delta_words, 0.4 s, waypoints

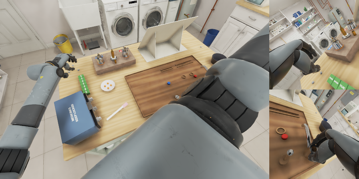R 551 572 479, -1 100 1, 37 -1 93, 29, tips 17 23 124, 26 70 125, 6 68 125, -13 40 67. L -388 487 510, 4 88 46, -8 47 -88, 32, tips 17 -23 124, 26 -71 125, 6 -71 124, -15 -71 121. Base. Head -40 57. Camera 635, 0 83 55, 100 0 0

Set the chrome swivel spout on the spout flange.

R down 1 close 18t504533488i499484494m500487494r500500495 L right 0 open 1t500500500i500500500m500501500r500500500 B500500500
